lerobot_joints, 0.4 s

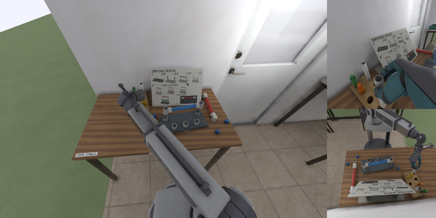R joints -46 94 126 -47 -63 122, 658 451 180, 53 46 -71, 65 -76 -1, 21, tips 15 30 122, 24 66 123, 6 66 123, -8 28 67, -17 30 58. Torso joints 532. Base. Camera 37 182 747, 67 8 -74, 12 -99 0
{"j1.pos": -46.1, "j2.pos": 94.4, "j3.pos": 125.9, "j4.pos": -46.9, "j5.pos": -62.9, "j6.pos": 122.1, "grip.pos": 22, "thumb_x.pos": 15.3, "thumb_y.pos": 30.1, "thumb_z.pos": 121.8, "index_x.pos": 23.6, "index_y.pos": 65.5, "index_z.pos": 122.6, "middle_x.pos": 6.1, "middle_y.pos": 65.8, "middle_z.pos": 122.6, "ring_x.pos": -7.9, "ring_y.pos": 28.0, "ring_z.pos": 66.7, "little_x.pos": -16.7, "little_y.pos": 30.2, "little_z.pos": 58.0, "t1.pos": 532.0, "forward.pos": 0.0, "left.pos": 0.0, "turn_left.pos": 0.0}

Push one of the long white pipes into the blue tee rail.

{"j1.pos": -41.1, "j2.pos": 97.8, "j3.pos": 83.4, "j4.pos": -47.5, "j5.pos": -67.8, "j6.pos": 122.3, "grip.pos": 6, "thumb_x.pos": 17.1, "thumb_y.pos": 45.5, "thumb_z.pos": 116.5, "index_x.pos": 22.7, "index_y.pos": 58.2, "index_z.pos": 121.0, "middle_x.pos": 5.8, "middle_y.pos": 57.8, "middle_z.pos": 119.8, "ring_x.pos": -7.9, "ring_y.pos": 28.3, "ring_z.pos": 63.7, "little_x.pos": -16.3, "little_y.pos": 31.1, "little_z.pos": 57.6, "t1.pos": 532.0, "forward.pos": -0.1, "left.pos": 0.1, "turn_left.pos": 0.0}
